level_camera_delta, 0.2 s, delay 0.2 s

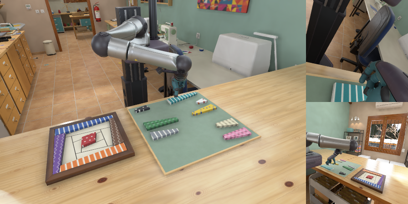R 104 478 875, -2 100 0, 2 0 100, 27, tips 16 18 107, 16 76 107, 6 43 74, -10 40 66, -21 39 60. Base. Camera 536, -2 51 86, 100 3 0

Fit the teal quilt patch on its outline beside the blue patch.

R533517531501442498499t500501500i500500500m500500500r500500499l500500500 B500500500
